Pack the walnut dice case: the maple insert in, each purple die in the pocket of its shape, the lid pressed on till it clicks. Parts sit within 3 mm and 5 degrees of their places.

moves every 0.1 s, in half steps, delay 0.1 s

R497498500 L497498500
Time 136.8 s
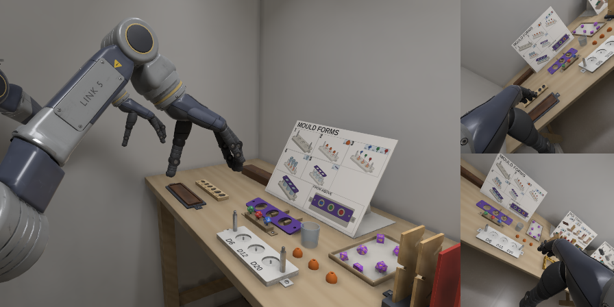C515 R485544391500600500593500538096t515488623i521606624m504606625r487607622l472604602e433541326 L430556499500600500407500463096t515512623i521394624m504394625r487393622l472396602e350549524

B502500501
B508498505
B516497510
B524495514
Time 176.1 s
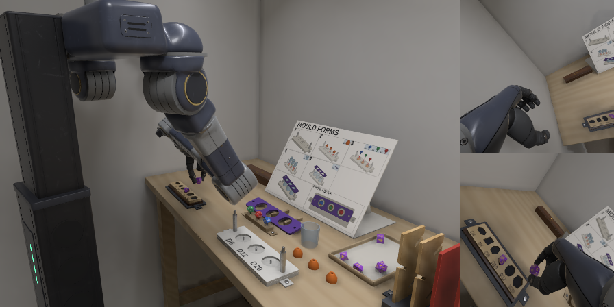C515 R465598523500600499568500573010t515529625i515565625m507545563r490543556l478542551e497570449 L426505572501600499425500434054t515488624i521419626m504418625r487418622l472416609e343495535

R487546506e487506498
R497522497501500502500
hold
hold
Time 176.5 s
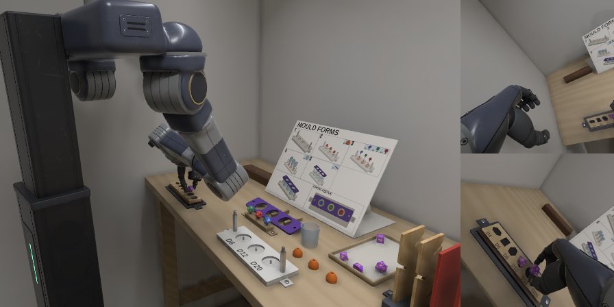C515 R461605525500600500569500572010t515529625i515565625m507545563r490543556l478542551e495571449 L426505571501600499425500434054t515488624i521419626m504418625r487418622l472416609e343495535

hold
R499500496500494500500
R499504493500490500500
R499508493
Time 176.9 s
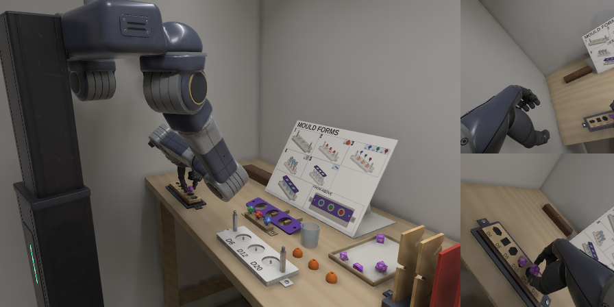C515 R461606525500600500567500574010t515529625i515565625m507545563r490543556l478542551e496572448 L426505572501600499425500434054t515488624i521419626m504418625r487418622l472416609e343495535

R499508496
R499508498
R499506498
hold
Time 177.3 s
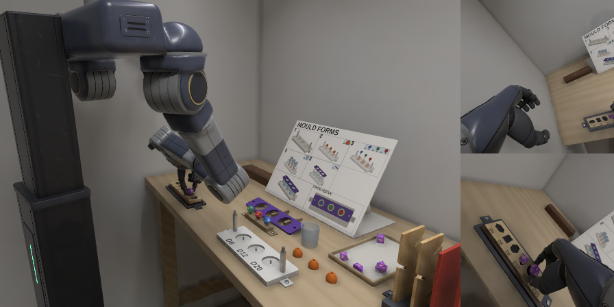C515 R461608525500600500566500575010t515529625i515565625m507545563r490543556l478542551e495572447 L426505572501600499425500434054t515488624i521419626m504418625r487418622l472416609e343495535

hold
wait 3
R502498496
hold
hold
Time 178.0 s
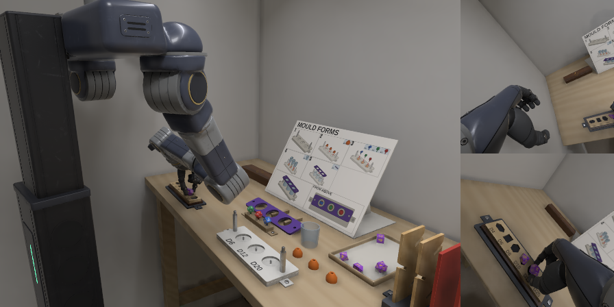C515 R461608524500600500566500575010t515529625i515565625m507545563r490543556l478542551e495572446 L426505572501600499425500434054t515488624i521419626m504418625r487418622l472416609e343495535

hold
Rt500505499i501495499
R500500497t499500500i500499500
Rt500499500i500501500
Rt500497500i500503500
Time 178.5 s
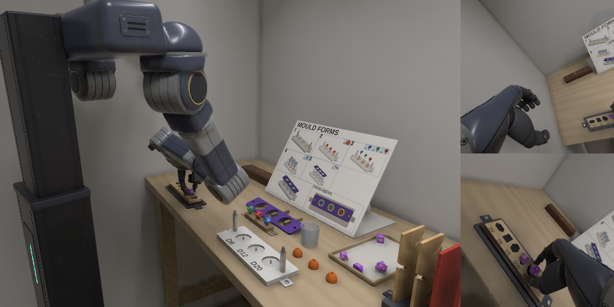C515 R461608524500600500566500575012t515528625i515565626m507545563r490543556l478542551e495572446 L426505572501600499425500434054t515488624i521419626m504418625r487418622l472416609e343495535

Rt500496500i500504500
Ri500504500
Ri500502500m500499504r500499502l501498502
Rm500499506r500498506l500499503
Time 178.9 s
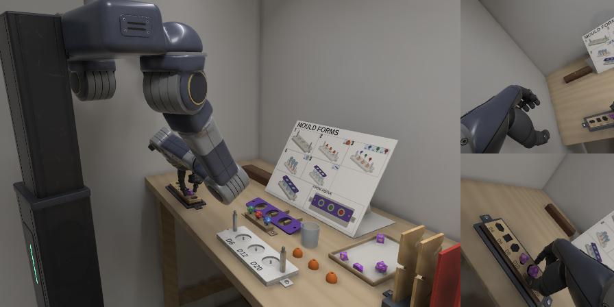C515 R461608524500600500566500575018t515524625i515570626m507545563r490543556l478542551e495572446 L426505572501600499425500434054t515488624i521419626m504418625r487418622l472416609e343495535

Rm499500506l501498505
Rm499500506l500500504
R504478492500498500500m500500502r500500502l500500502
R514444483500496500500m500500502r500500502l500500502
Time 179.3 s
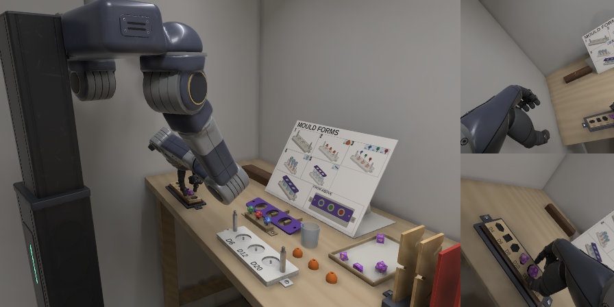C515 R461608524500600500566500575018t515524625i516570626m506544571r490541562l478540556e496572446 L426505572501600499425500434054t515488624i521419626m504418625r487418622l472416609e343495535

R537430463500490500500m500500502r500500502
R565444435500482500500r500500502e540514430
R578468421500480500500m500500502r500500502l500500501e526528394
R575484424500480500500e498534386
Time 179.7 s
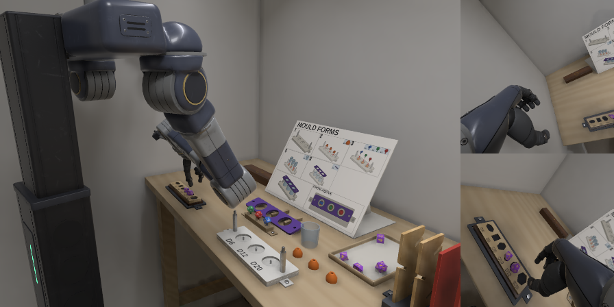C515 R472595515500600500558500581018t515524625i516570626m506544573r490540565l478540558e502576432 L426505572501600499425500434054t515488624i521419626m504418625r487418622l472416609e343495535

R567494430499482498500e481530393
R561496438499484498500e472520405
R556498445498486501500l501499501e470512418
R554498449500486500500e493500427
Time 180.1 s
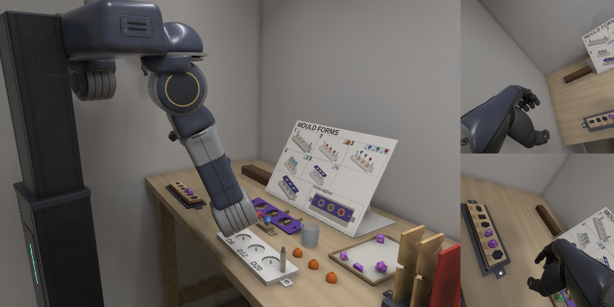C515 R486594501500600500547500588018t515524625i516570626m506544574r490541566l478540559e497581410 L426505571501600499425500434054t515488624i521419626m504418625r487418622l472416609e342495535

R555498448502486499500e540478427
R568500435499484498500e567454406
R579502420497482500500e556440387
R585500412498480501500e536432375
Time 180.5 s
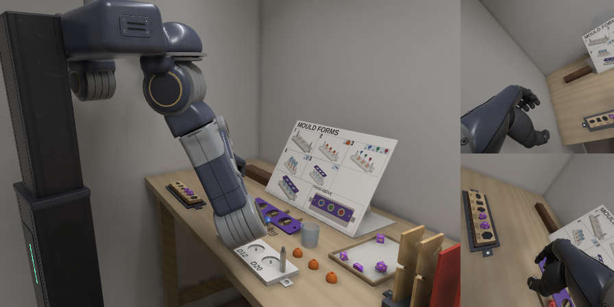C515 R500593489501600500535500594018t515524625i516570626m506544574r490540566l479539560e507572390 L426505572501600499425500434054t515488624i521419626m504418625r487418622l472416609e343495535

R590500408498478501500e519424377
R592498407500476500500e507416384
R593500408501476502500e498416402
R593500408500476503500e494424421
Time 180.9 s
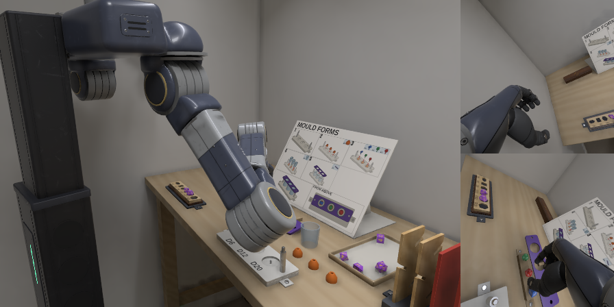C515 R520594470501600500519500598018t515524625i516570626m506544574r490540566l479539560e510555365 L426505571501600499425500434054t515488624i521419626m504418625r487418622l472416609e343495535

R591498410498476501500
R591498410500476500500
R591500410500474500500
R591502410500474500500
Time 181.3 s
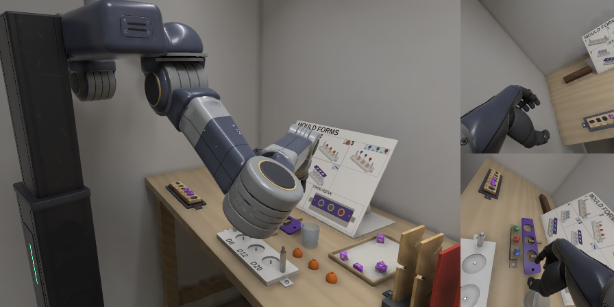C515 R541594450500600500501500600018t515524625i516570626m506544574r490540566l479539560e508543356 L426505571501600499425500434054t515488624i521419626m504418625r487418622l472416609e343495535

R590506411500474500500
R587516414500476500500
R582530418500476500500
R557544441500482500500
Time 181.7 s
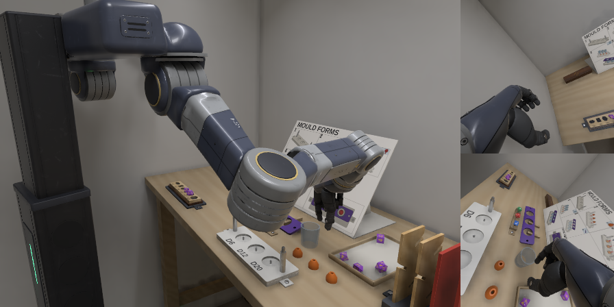C515 R563597429500600500480500598018t515524625i516570626m506544574r490540566l479539560e512542358 L426505571501600499425500434054t515488624i521419626m504418625r487418622l472416609e343495535

R530552470
R509538489499498498500
R500514497
hold
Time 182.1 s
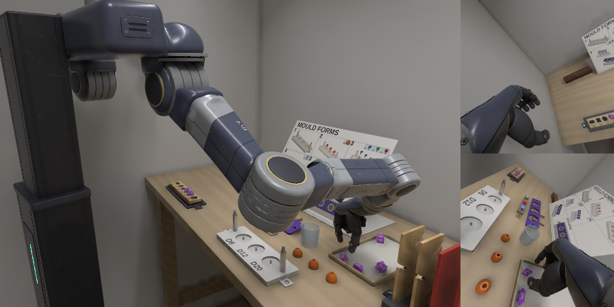C515 R568605426499600500477499597018t515524625i516570626m506544574r490540566l479539560e513545361 L426505571501600499425500434054t515488624i521419626m504418625r487418622l472416609e343495535

hold
hold
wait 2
R497500500
hold
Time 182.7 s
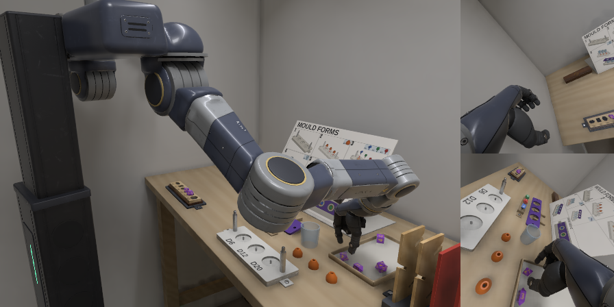C515 R567605426500600500477500597018t515524625i516570626m506544574r490540566l479539560e513545360 L426505571501600499425500434054t515488624i521419626m504418625r487418622l472416609e343495535

hold
R497512500500498500500t500503500i499497500
R497524500500494500500t501506499i500495499
R497528500500494500500t500502500i500497500
R496522498500496500500i500499500
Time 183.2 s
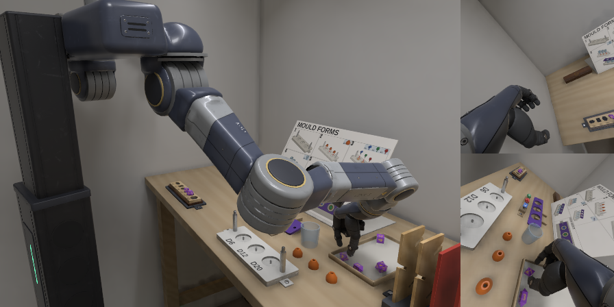C515 R567609426500600500474500597012t515528624i515567625m506544574r490540566l479539560e514547362 L426505571501600499425500434054t515488624i521419626m504418625r487418622l472416609e343495535

R496512498
R499504498
hold
hold
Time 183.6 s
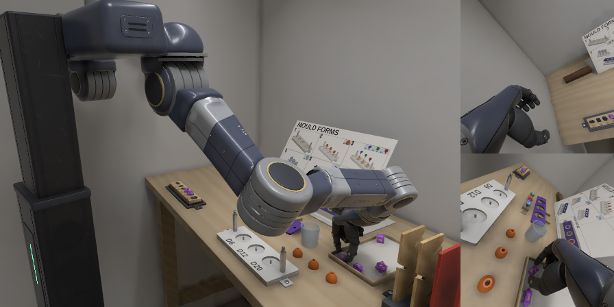C515 R567611426500600500473500596013t515527625i515567626m506544574r490540566l479539560e513548363 L426505571501600499425500434054t515488624i521419626m504418625r487418622l472416609e343495535

Rt500505500i500495500
Rt500506500i500494500
Rt500506500i500494500
Rt500506500i501494500
Rt500504499i501495499
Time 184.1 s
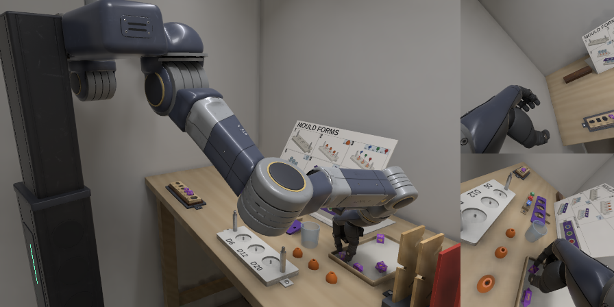C515 R567611426500600500473500596007t515531625i515562626m506544574r490540566l479539560e513548363 L426505571501600499425500434054t515488624i521419626m504418625r487418622l472416609e343495535

Rt501508497i502491497m500499498r500500498l500501498
R497492500t501509496i501491496m500500497r500500497l501500497
R494460505500502500500t501511497i501489497m500500497r500500497l501500497e500480487
R487426516500508500500m500500497r500500497l501500498e498468479
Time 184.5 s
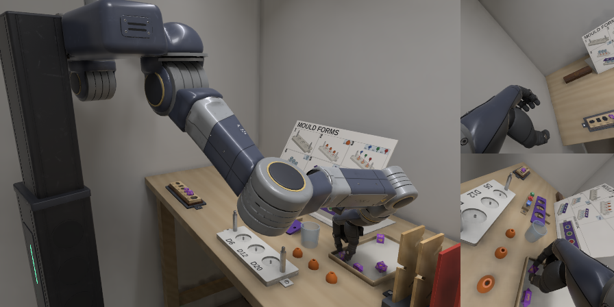C515 R567610426500600500473500596004t515533624i516561625m506544572r490540564l479539557e513546361 L426505571501600499425500434054t515488624i521419626m504418625r487418622l472416609e343495535

R467420541500520500500m500500497r500500497l500500498e487478475
R443434569500532500500m500500497r500500497l500500498e478490477
R429456586500538500500e477502485
R425474594500542500500m500500497r500501497l500501498e486508496
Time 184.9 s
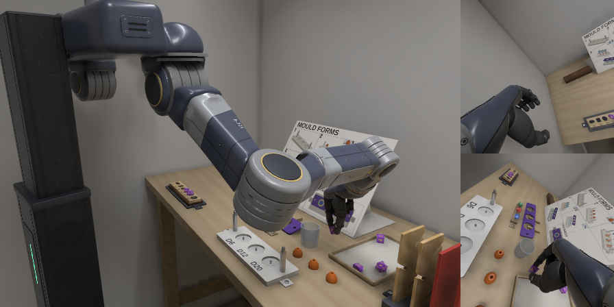C515 R558594437500600499491501600004t515533624i515561626m507544568r490540560l479539555e510543357 L426504571501600499425500434054t515488624i521419626m504418625r487418622l472416609e343495535

R422488600500546500500e501512507
R421496601501546502500
R419498600503544500500m500500497r500501498l500501498
R421498598502544499500
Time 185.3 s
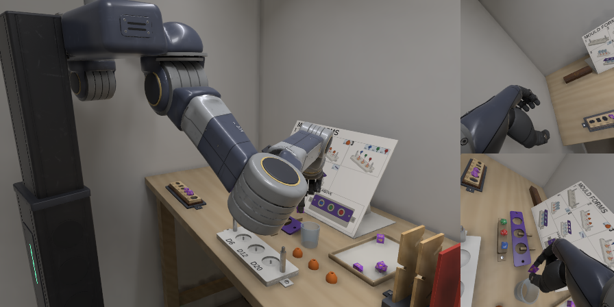C515 R541592459500600499523501597004t515533624i515561626m507544566r490541558l479540553e512548362 L426505571501600499425500434054t515488624i521419626m504418625r487418622l472416609e343495535

R424496599502544499500
R425498597502544499500m500501499r499501499l500501499
R430498593502540499500
R433498588502536499500e493568637
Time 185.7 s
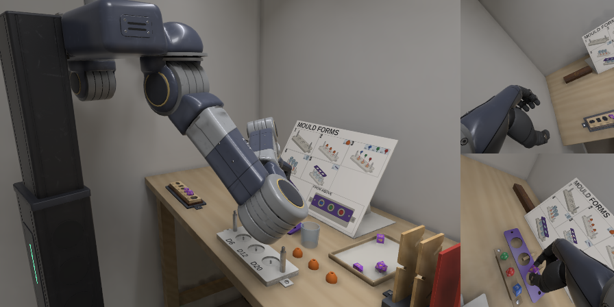C515 R523592480500600500553500585004t515533624i515561626m507545563r490542556l478542551e516565386 L426505571501600499425500434054t515488624i521419626m504418625r487418622l472416609e343495535

R438500581500532500500
R438500576500528500500
R438500576500526500500e518496624
R434502580500526500500e543462634
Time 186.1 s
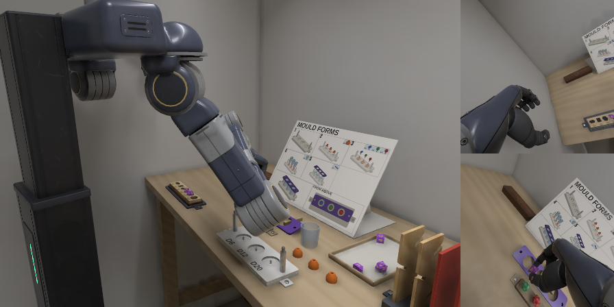C515 R509592498499600500571501570005t515533624i515561626m507545563r490542556l478542551e515571414 L426505572501600499425500434054t515488624i521419626m504418625r487418622l472416609e343495535

R430498588502526499500e533448648
R427496596502526499500e493458650
R421498598502526499500e455468642
R417498597502526499500e436468632
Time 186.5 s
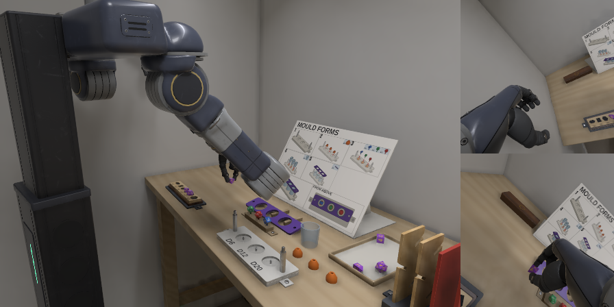C515 R494592518500600499584500554005t515533624i515561626m507545563r490542556l478542551e514562446 L426505572501600499425500434054t515488624i521419626m504418625r487418622l472416609e342495535

R418498595503526500500e425462621
R416498592503530500500e408454611
R413498586503534500500e391448603
R408498565501542502500e379448586
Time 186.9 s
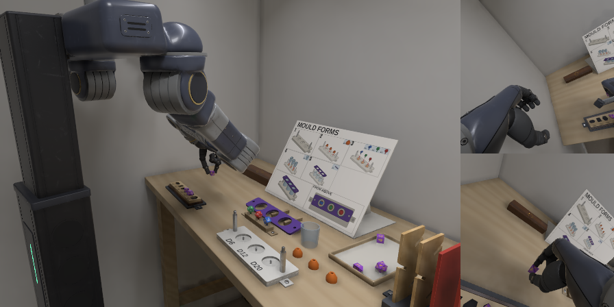C515 R476592538501600499594500534005t515533624i515561626m507545563r490542556l478542551e494552470 L426505572501600499425500434054t515488624i521419626m504418625r487418622l472416609e342495535

R406500538501550502500e372448566
R416518497503552500500
R434540462502550499500
R462556461500536500500
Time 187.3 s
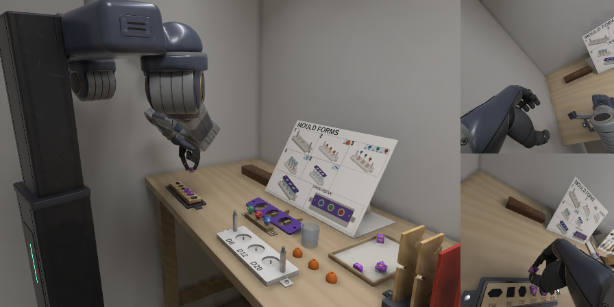C515 R457595543500600500600500497005t515533624i515561626m507545563r490542556l478542551e470546478 L426505572501600499425500434054t515488624i521419626m504418625r487418622l472416609e343495535

R486560480501516502500
R499542493
hold
R499500498
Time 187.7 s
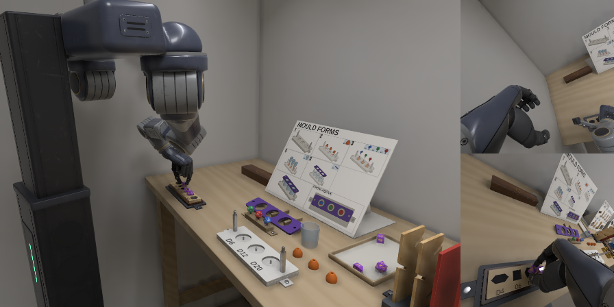C515 R453605539500600500599500485005t515533624i515561626m507545563r490542556l478542551e467548477 L426505571501600499425500434054t515488624i521419626m504418625r487418622l472416609e343495535

hold
hold
R499500498499496490500
R496502498498492479500
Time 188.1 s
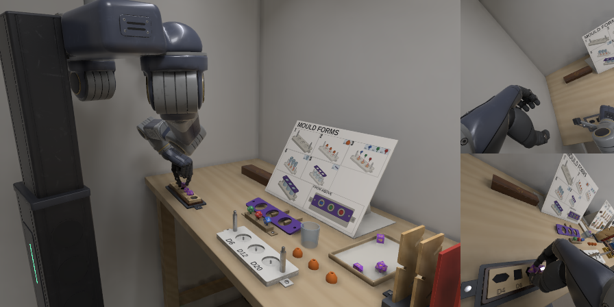C515 R453605540501600500599499486005t515533624i515561626m507545563r490542556l478542551e465547477 L426505571501600499425500434054t515488624i521419626m504418625r487418622l472416609e343495535

R493504498497494481500
R497506497t500509498i502488496r500501500
R500506497
R502506496
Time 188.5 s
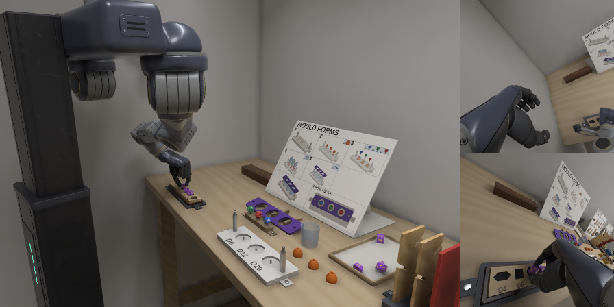C515 R453607540511599499599489489005t515533625i515561626m507545563r490543556l478542551e460546477 L426505572501600499425500434054t515488624i521419626m504418625r487418622l472416609e343495535

hold
hold
hold
hold
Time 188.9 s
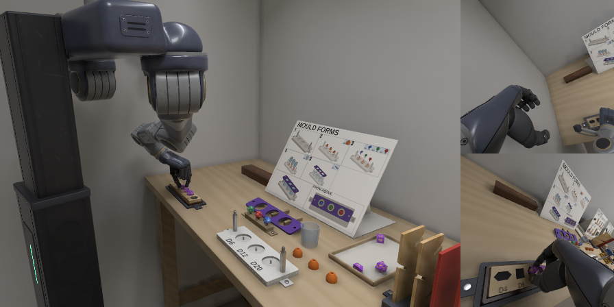C515 R453608540511599499599489489005t515532625i516560626m507545563r490543556l478542551e460546477 L426505572501600499425500434054t515488624i521419626m504418625r487418622l472416609e343495535

hold
R502498496
hold
hold
R500498494
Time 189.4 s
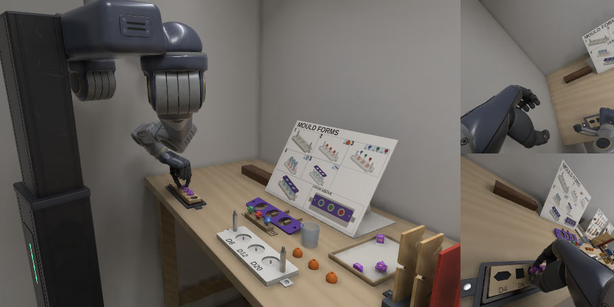C515 R453608540511599499599489489005t515532625i516560626m507545563r490543556l478542551e460546477 L426505572501600499425500434054t515488624i521419626m504418625r487418622l472416609e343495535

hold
Rt501509498i501491497
Rt501504499i501496499
Rt500499500i500501500
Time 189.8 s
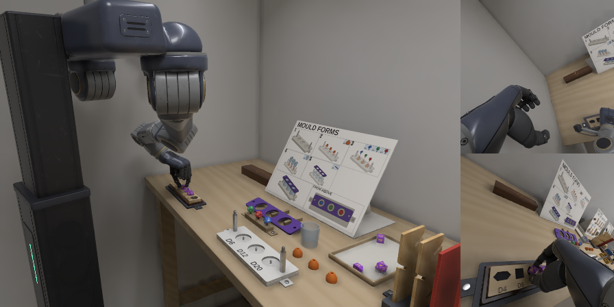C515 R453607540511599499599489489005t515532625i515560626m507545563r490543556l478542551e460546477 L426505572501600499425500434054t515488624i521419626m504418625r487418622l472416609e343495535

Rt500498500i500502500
Rt500497500i500503500
Rt500496500i500504500
Rt500492500i499508500m500498503r500498503l500498503
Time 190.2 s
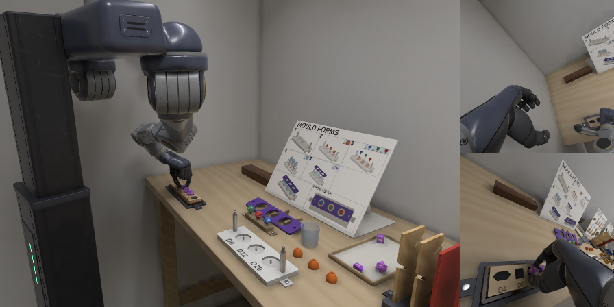C515 R453608539511599499599489489010t515529625i516563626m507545563r490543556l478542551e460546477 L426505572501600499425500434054t515488624i521419626m504418625r487418622l472416609e343495535

Rt500494499m500499503r500497504l500499503
Rt500497499m500499507r500498507l501498506
R500498497m500499507l501500504
R500496497m500498504r500499503l500500503
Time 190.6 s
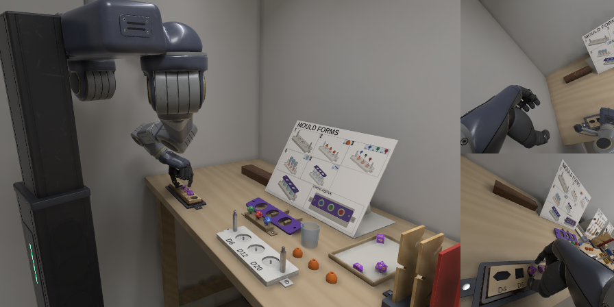C515 R453608539511599499599489489018t515523624i515570626m507543568r490540562l478540556e460546477 L426505572501600499425500434054t515488624i521419626m504418625r487418622l472416609e343495535

R510468497500498500500m500499503r500500502l500500502
R524434498500496500500m499500502r500500502
R561434498498488501500m499502503r500500502
R598452498498480501500m500501501l501500501e607514488
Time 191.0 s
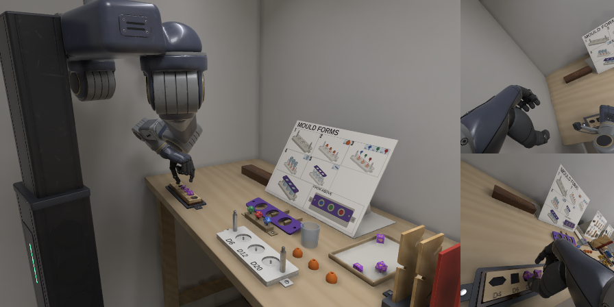C515 R457599540510599499599490492018t515523624i515571626m506542572r490540565l478540558e471547477 L426505572501600499425500434054t515488624i521419626m504418625r487418622l472416609e343495535

R622474496497476503500i500499499m500501501r500500501e616516476
R627488495497476503500l500499501e608516464
R625496486498476501500l500499501e602520453
R621498473498476501500e599522440
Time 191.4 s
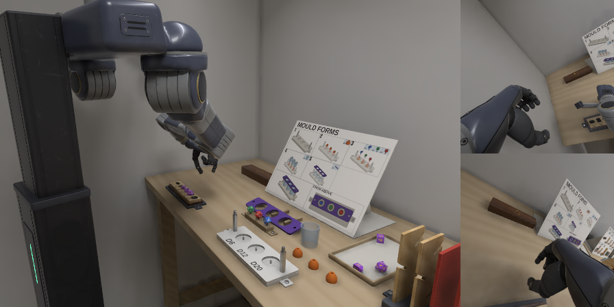C515 R483594540509600499599491510018t515523624i515570625m506543574r490540566l478539559e496551470 L426505572501600499425500434054t515488624i521419626m504418625r487418622l472416609e343495535

R616498454498480501500e591526425
R609498437498484501500e583528412
R600498420498486501500e572528402
R591500410498490501500e559528393
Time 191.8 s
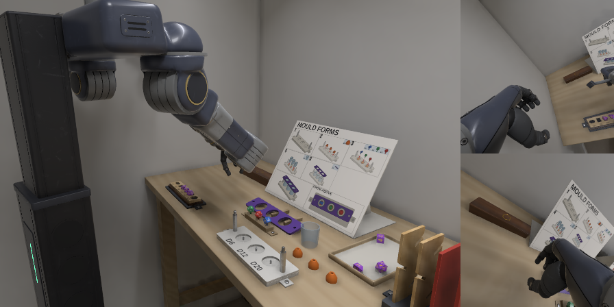C515 R508593530508600499597493525018t515523624i515570625m506543574r490540566l478539560e515558451 L426505572501600499425500434054t515488624i521419626m504418625r487418622l472416609e342495535

R581500400501492502500e545530386
R571498395501494502500e530528380
R566500389498496501500e516524379
R566500389498496501500e505520378
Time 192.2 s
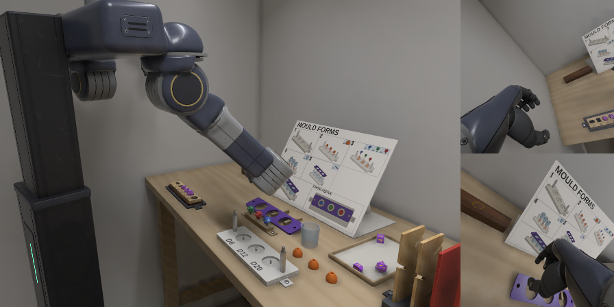C515 R525593509506600500595494531018t515523624i515570625m506543574r490540566l478539560e522564425 L426505571501600499425500434054t515488624i521419626m504418625r487418622l472416609e342495535

R568500388e495516376
R566498386500498503500e483508378
R565500388e475502380
R566500386498498501500e467494387
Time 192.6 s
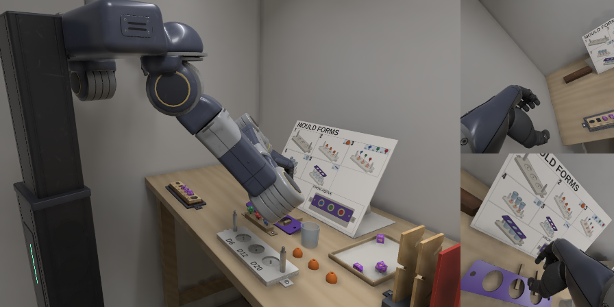C515 R540593485505600500594496533018t515523624i515570625m506543574r490540566l478539560e519566397 L426505571501600499425500434054t515488624i521419626m504418625r487418622l472416609e342495535

R566500386498498501500e462488393
R565498388500500503500e460480400
R565498388500500503500e458476410
R565500388500500503500e457472418
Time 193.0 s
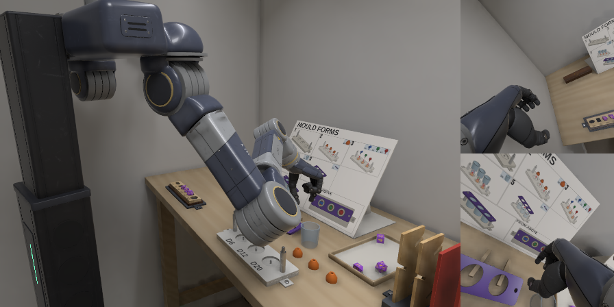C515 R555593461503600500594497535018t515523624i515570625m506543574r490540566l478539560e510562375 L426505571501600499425500434054t515488624i521419626m504418625r487418622l472416609e343495535

R566500389e459468430
R566500389e464466439
R563502389501500502500
R563506389500500503500
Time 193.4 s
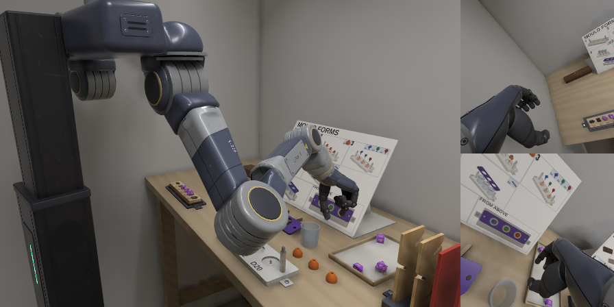C515 R570594438502600500594498535018t515523624i515570625m506543574r490540566l478539560e502555361 L426505571501600499425500434054t515488624i521419626m504418625r487418622l472416609e343495535

R562516393
R558528398501500502500e485478476
R540542427e490490488
R520550462
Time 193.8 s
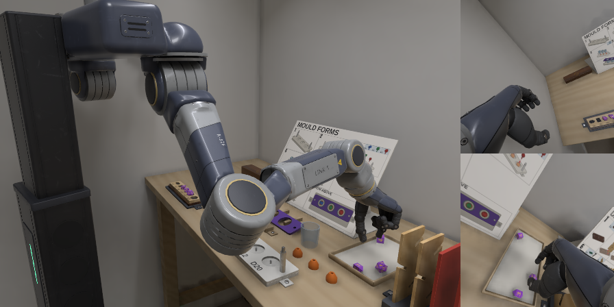C515 R583599416500600500594500535018t515523624i515570625m506543574r490540566l478539560e499551355 L426505571501600499425500434054t515488624i521419626m504418625r487418622l472416609e343495535

R505536488
R500514497
hold
hold
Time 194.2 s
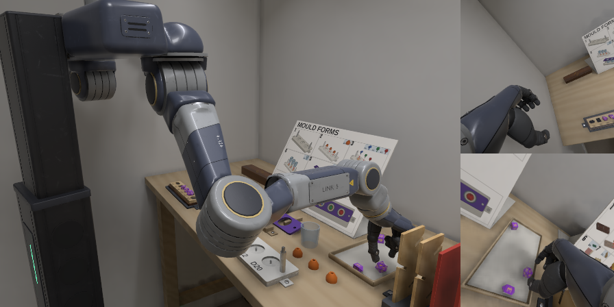C515 R585605413500600500594500535018t515523624i515570625m506543574r490540566l478539560e498553356 L426505571501600499425500434054t515488624i521419626m504418625r487418622l472416609e343495535

hold
hold
R497498500
R497498503
hold
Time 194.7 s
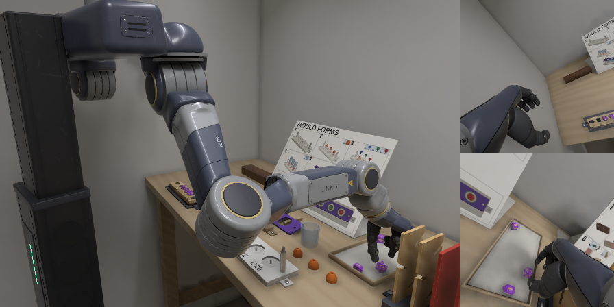C515 R585605413500600500594500535018t515523624i515570625m506543574r490540566l478539560e498553356 L426505571501600499425500434054t515488624i521419626m504418625r487418622l472416609e343495535

hold
hold
R499514498
R499528498500498500500
